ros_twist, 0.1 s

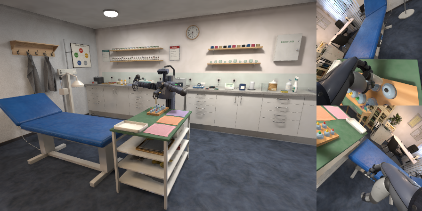R 446 -258 262, 0 0 -100, 96 29 0, 57, tips 15 11 124, 24 83 125, 6 83 125, -10 40 66, -21 39 60. L 421 120 175, 0 0 -100, -82 57 0, 21, tips 14 -30 125, 23 -66 125, 6 -65 125, -10 -42 56, -22 -41 51. Base. Camera 2170 1561 625, -76 -61 -24, -62 78 -1

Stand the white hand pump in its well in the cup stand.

right_twist: {linear: {x: 0.005, y: 0.004, z: 0.004}, angular: {x: 0.00, y: 0.00, z: 0.00}}
right_gripper: {position: 0.057}
right_thumb: {thumb_x: 0.000, thumb_y: 0.000, thumb_z: 0.000}
right_index: {index_x: 0.000, index_y: 0.000, index_z: 0.000}
right_middle: {middle_x: 0.000, middle_y: 0.000, middle_z: 0.000}
right_ring: {ring_x: 0.000, ring_y: 0.000, ring_z: 0.000}
right_little: {little_x: 0.000, little_y: 0.000, little_z: 0.000}
left_twist: {linear: {x: 0.020, y: -0.069, z: -0.002}, angular: {x: -0.02, y: -0.02, z: -0.16}}
left_gripper: {position: 0.006}
left_thumb: {thumb_x: 0.000, thumb_y: 0.000, thumb_z: 0.000}
left_index: {index_x: 0.000, index_y: 0.000, index_z: 0.000}
left_middle: {middle_x: 0.000, middle_y: 0.000, middle_z: 0.000}
left_ring: {ring_x: 0.000, ring_y: 0.000, ring_z: 0.000}
left_little: {little_x: 0.000, little_y: 0.000, little_z: 0.000}
cmd_vel: {linear: {x: 0.000, y: 0.000}, angular: {z: 0.18}}
